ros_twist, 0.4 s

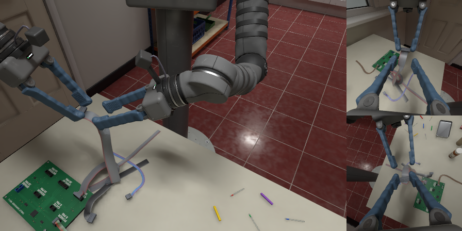R 570 -119 231, -5 55 -83, 100 6 -2, 29. L 568 -61 216, 9 -90 -43, -99 -4 -11, 44. Camera 913 159 593, -69 -13 -71, -17 98 -1

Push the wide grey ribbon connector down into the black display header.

right_twist: {linear: {x: 0.000, y: 0.000, z: 0.000}, angular: {x: 0.00, y: 0.00, z: 0.00}}
right_gripper: {position: 0.027}
left_twist: {linear: {x: 0.006, y: -0.022, z: -0.008}, angular: {x: -0.07, y: 0.01, z: 0.02}}
left_gripper: {position: 0.030}
